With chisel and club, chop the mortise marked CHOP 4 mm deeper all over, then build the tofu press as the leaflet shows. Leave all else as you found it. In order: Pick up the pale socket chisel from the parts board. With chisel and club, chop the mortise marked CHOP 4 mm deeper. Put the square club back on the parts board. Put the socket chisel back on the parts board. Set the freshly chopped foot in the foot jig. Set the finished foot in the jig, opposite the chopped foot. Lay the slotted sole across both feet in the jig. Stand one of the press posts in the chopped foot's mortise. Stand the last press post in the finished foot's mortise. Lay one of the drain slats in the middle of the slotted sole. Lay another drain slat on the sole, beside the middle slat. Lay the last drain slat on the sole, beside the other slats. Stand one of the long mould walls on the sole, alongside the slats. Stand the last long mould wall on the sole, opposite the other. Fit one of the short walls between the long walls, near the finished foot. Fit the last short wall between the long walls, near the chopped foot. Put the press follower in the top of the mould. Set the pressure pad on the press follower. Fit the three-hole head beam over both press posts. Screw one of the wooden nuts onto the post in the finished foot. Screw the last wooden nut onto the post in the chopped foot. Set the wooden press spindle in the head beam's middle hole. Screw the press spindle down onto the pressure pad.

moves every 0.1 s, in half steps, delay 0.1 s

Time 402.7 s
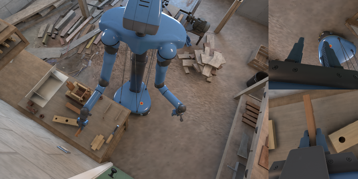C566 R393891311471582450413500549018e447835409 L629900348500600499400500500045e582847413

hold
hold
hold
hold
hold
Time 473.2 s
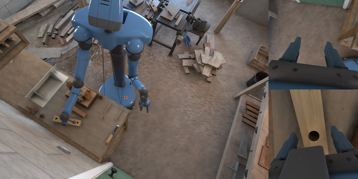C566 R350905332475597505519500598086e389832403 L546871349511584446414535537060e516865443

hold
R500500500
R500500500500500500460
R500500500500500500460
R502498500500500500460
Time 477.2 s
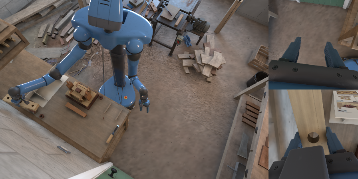C566 R274832356465594496527514595060e349804410 L545871349511584446414535537060e516865443

hold
hold
B500502500
B498506498
B496511496
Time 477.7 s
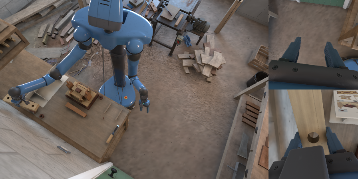C566 R275833356465594496528514595060e350804411 L546871349511584446414536538060e517865443

B494517494
B493523492
B491529489
B489534487
B487539486
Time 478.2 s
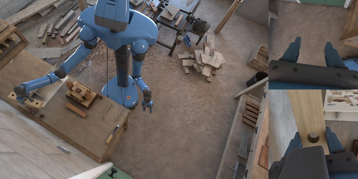C566 R285832364465594498531514594060e362804416 L556871347509584446416536541060e530865443

B486542484
B485546483
B485550482
B484552481
B483554479
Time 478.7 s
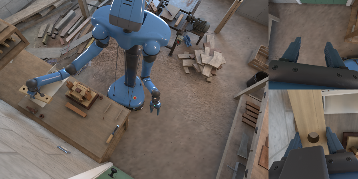C566 R303832376465594499536514592060e380804423 L572871343506584446418536545060e549865441

B482556479
B482556479
B482556479
B483556480
B483554480
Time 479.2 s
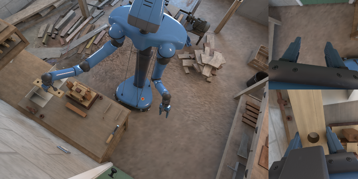C566 R328832392465594502544514589060e408804431 L593871337502584445422535552060e578865436

B484552481
B484550482
B485547483
B486542484
B488539485
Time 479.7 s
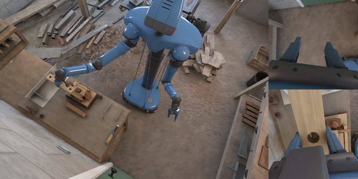C566 R351832403465594505550514586060e435804437 L612871330498584445426535557060e605865429

B489534487
B491529489
B492523492
B494518493
B496512495
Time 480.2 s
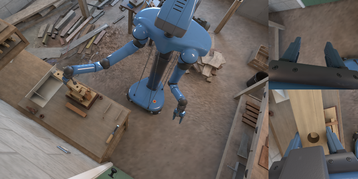C566 R366832409465594506553514583060e451804440 L623871325495584446428535560060e621865424

B498506498
hold
hold
hold
hold
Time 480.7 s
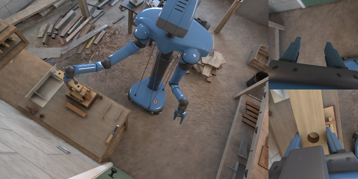C566 R367833410466594507554514583060e454804440 L624871324495584445429536561060e624865423

hold
hold
hold
hold
R504500498
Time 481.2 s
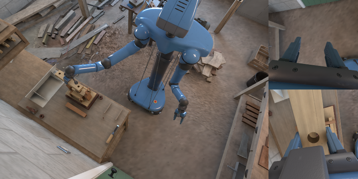C566 R367832410465594507554514583060e455804440 L624871324495584445429535561060e624865423

R522510488504498494500
R542522476508494488500
R550528468510494486500
R550528468510494486500
R536528478506496488500
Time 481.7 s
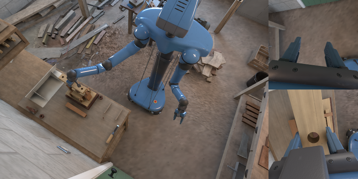C566 R376838404473596511552505586060e457805437 L624871324495584445429535561060e624865423

R522530490504498492500
R508518498
R502502500500498500500
hold
hold
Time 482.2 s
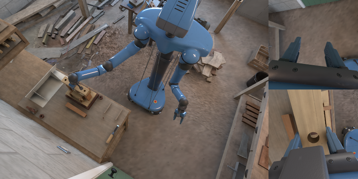C566 R379843402478597513550500587060e459807435 L624871324495584445429535561060e624865423

hold
hold
R502504502
R502510502500502500500
R502508502
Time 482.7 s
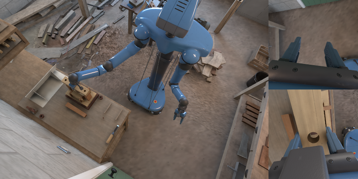C566 R380844402478597513550500587060e459807435 L624871324495584445429535561060e624865423

R502506500
R502506500
R502504500
R500500500
hold
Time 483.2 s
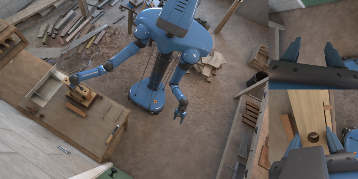C566 R380847402478597513550500586060e459808435 L624871324495584445429535561060e624865423

hold
R502496502
hold
R502498500
R502508500
R502520500
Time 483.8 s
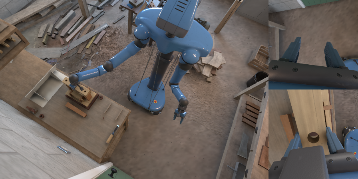C566 R379847402478597513550500586060e459808435 L624871324495584445429535561060e624865423

R502528502
R500528500
R500528500
R502524500
R502514502
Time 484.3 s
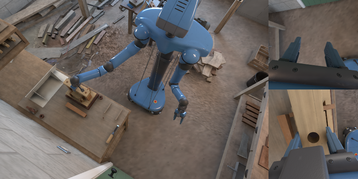C566 R379855402478597513551500586060e460810436 L624871324495584445429535561060e624865423

hold
hold
hold
R500502500500500500516
hold
hold
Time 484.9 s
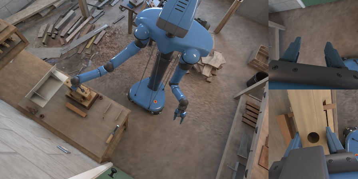C566 R380857402478597513551500586060e460811436 L625871324495584445429535561060e624865423

hold
hold
hold
R502496502
R502486502
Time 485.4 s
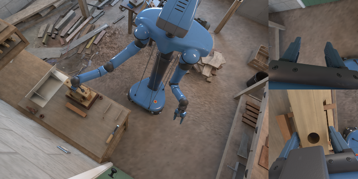C566 R379857402478597513551500586076e460811436 L624871324495584445429535561060e624865423

R500476500
R500460500
R500452500500498500500
R500468500
R500488500
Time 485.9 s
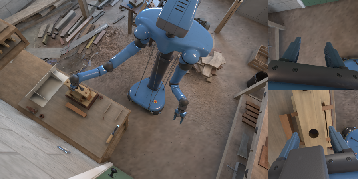C566 R379849402477597513550500587076e459809436 L624871324495584445429535561060e624865423

hold
hold
hold
hold
R514478462496492506490
R529456424494482510500
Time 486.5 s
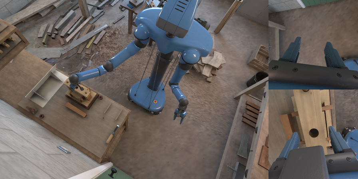C566 R380848401477597512549501587076e459809436 L624871324495584445429535561060e624865423

R537448410494478512500
R541448412492478512500
R545448416490478512500
R547448420492480512500
R551450422492478512500
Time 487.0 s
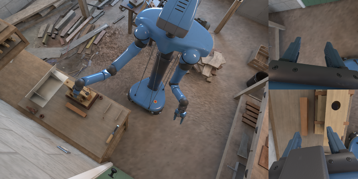C566 R391833378465594499530512595066e466810427 L625871324495584446429535561060e624865423

R555450422492476512500
R561452426494474512500
R564454430494470512500
R566462438496468512500
R562470448500466512500
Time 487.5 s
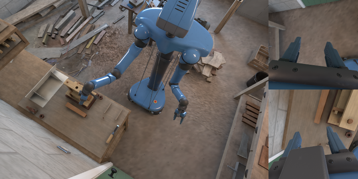C566 R409819356456588482500520598066e478813417 L625871324495584445429535561060e624865423

R556480458502464510500
R550488468504464510500
R544498476508466510500
R540504484510466508500
R534508490512466508500
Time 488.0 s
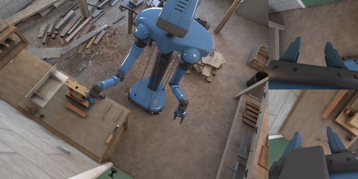C566 R422817347455585471466513593066e484818415 L624871324495584445429535561060e624865423

R530512494512466510500
R526516498512468510500
R524518500514468508500
R522520502514466508500
R518522504514468510500
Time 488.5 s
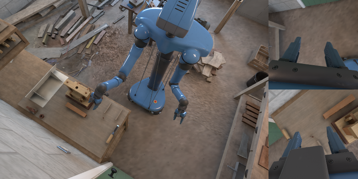C566 R429821347457585468440500580066e488822416 L624871324495584445429535561060e624865423

R516524506516468510500
R516524508516468508500
R514526510516468508500
R512526512516468508500
R512528512516468508500
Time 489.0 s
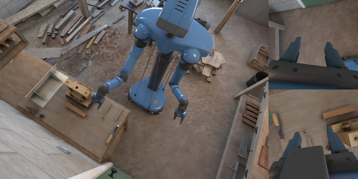C566 R433828349460586468419483556066e490828418 L624871324495584445429535561060e624865423

R510528514516468508500
R510530516516468508500
R510530516516468508500
R510532516516468508500
R508530516516468508500
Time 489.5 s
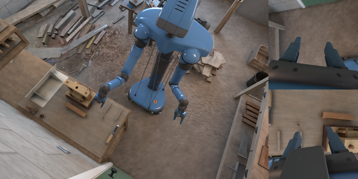C566 R436836353463587469408470526066e493834422 L624871324495584445429535561060e624865423

R508532518516468506500
R508532518516468506500
R508532520516468506500
R508532520514466506500
R506534520516466506500
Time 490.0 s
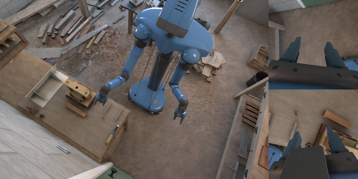C566 R438845358466590471408463491066e495839427 L624871324495584445429535561060e624865423

R504534522516468506500
R504536524516468504500
R504538524516468504500
R504540526516468502500
R502540528516466502500
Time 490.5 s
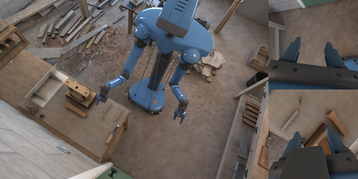C566 R439855364471592475418462458066e496844432 L624871324495584445429535561060e624865423

R498544530516466500500
R494548534516468500500
R492556540518468498500
R488562544520470494500
R480570552520472490500
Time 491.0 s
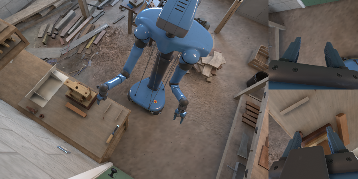C566 R438869373478596482436472429066e497848438 L625871324495584445429535561060e624865423

R476576560518474488500
R476578566518480486500
R478578568516484484500
R482572566514486484500
R486562560512488484500
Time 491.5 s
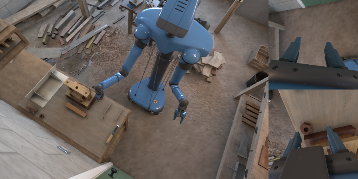C566 R432890390494600496450493414066e493849445 L624871324495584445429535561060e624865423

R492536536508494490500
hold
hold
hold
R500520502
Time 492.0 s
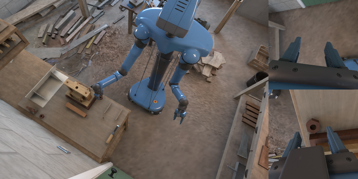C566 R430897396500600500453500412066e491849447 L624871324495584445429535561060e624865423

R498542504500502500500
R498546504
R498538500
R500532500
R502526500
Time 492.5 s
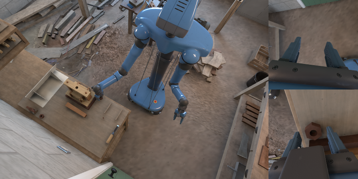C566 R430908397500600500453500412066e491850447 L624871324495584445429535561060e624865423

R502516500
hold
hold
R500498500498500500460
R500500500500500500460
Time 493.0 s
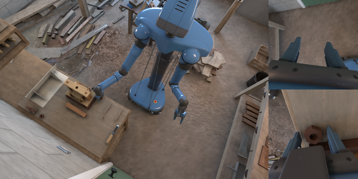C566 R430910397500600500453500412066e492850448 L624871324495584445429535561060e624865423

R500500502500500500460
hold
R500500500500500500460
R500498500500500500460
R500498500500500500490
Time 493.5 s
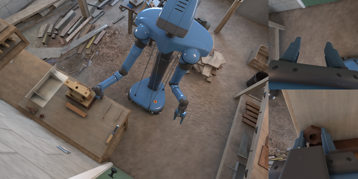C566 R430910397500600500453500412039e492850448 L624871324495584445429535561060e624865423

R500500500500500500490
R500498500500500500490
R500490500
R500480500
R500468500
R500458500
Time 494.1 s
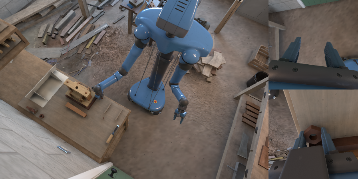C566 R430906397500600500453500412039e492850448 L624871324495584445429535561060e624865423

R500450500
R500450500
R500470500
hold
R502500500
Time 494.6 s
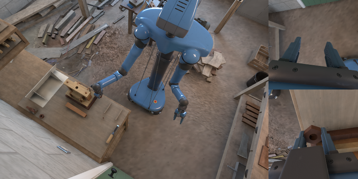C566 R430896397500600500453500412039e491849447 L624871324495584445429535561060e624865423

hold
R500498502
R500492502e500494500 L500492500e500492500
R500480500e500482500 L500480500e500480500
R500468500e502468500 L500466500e500466500
R500456500e500460500 L500456500e500460498
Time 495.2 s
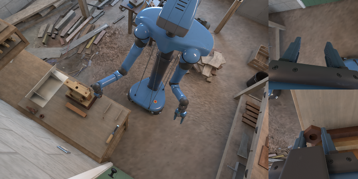C566 R430892397500600500453500412039e491845447 L624867324495584445429535561060e624861423

R500446500e500458500 L502446500e500458494
R500450500e500458500 L502452502e500458496
R500456500e500460500 L500456500e500458498
R500458500e502460500 L500458500e500460500
R500458500e502460500 L500458500e500460500
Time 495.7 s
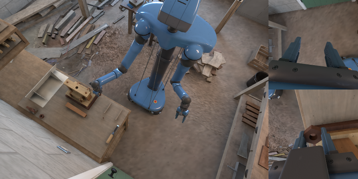C566 R430879397500600500453500412039e491834447 L625854324495584445429535561060e624850422

R500460500e502460500 L500460502e500460502
R500462500e502460500 L500462500e500460502
R500460500e502460500 L500460500e500460500
R500460502e502462502 L500460500e500460502
R500462500e502460502 L500462500e500460502
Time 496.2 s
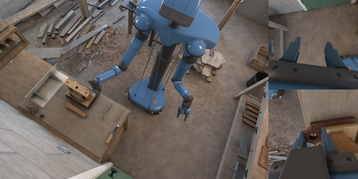C566 R430868397500600500453500412039e491823447 L624843324495584445429535561060e624839422

R500462500e502460500 L500464500e500460504
R502468500e502462502 L500468502e500460506
R502480500e502472502 L500480502e500470508
hold
hold
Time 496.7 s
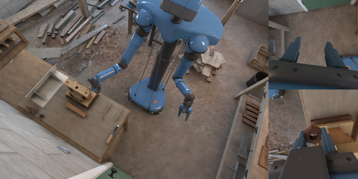C566 R430862397500600500453500412039e491815447 L624836325495584445429535561060e624831423

hold
R498498500
hold
R496482500 L502498500
R482444494498494502500
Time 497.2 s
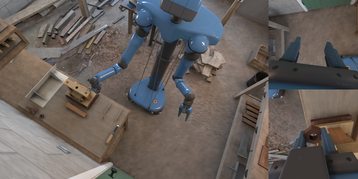C566 R430860397500600500453500412039e491814447 L624836324495584445429535561060e624831423

R464420486498486502500
R446424476498474500500
R434440472500466498500
R430448474500464498500
R434460478500464500500
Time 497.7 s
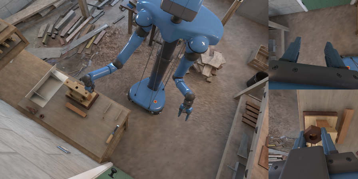C566 R415842391501600499476499403039e477800439 L625836324495584445429535561060e624831423

R438482482500462502500
R450508488500468504500
R470534494502480506500
R488544498502492506500
R498528498500498504500
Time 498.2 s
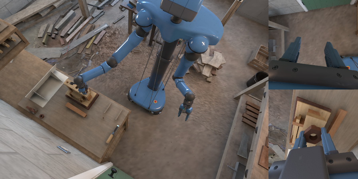C566 R404846388499600500499500400039e469789435 L625836324495584445429535561060e624831423

hold
R500500500
hold
hold
R498500504500500498500
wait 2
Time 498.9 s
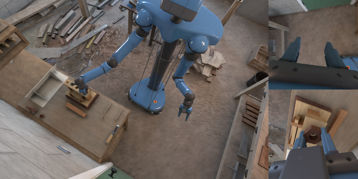C566 R404847388498600500500500400039e469789435 L625836324495584445429535561060e624831423

hold
R500502502500500498500
R500506502
R498506502
R500508500500506500500
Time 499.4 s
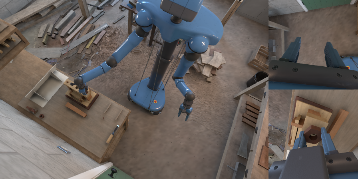C566 R403848388500600500500500400039e469788435 L625836324495584445429535561060e624831423

R500504500500542500500
R500504502500582502500
R498504502500600500500
R498504500500602500500
R498504500500602502500
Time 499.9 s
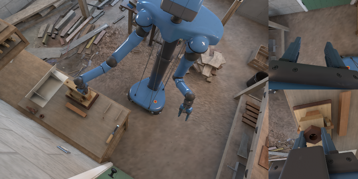C566 R404849388500600500435500424039e468788435 L625836324495584445429535561060e624831423

R498504500500604502500
R496502500500604502500
R496502500500602502500
R496502500500602502500
R494502502500602504500
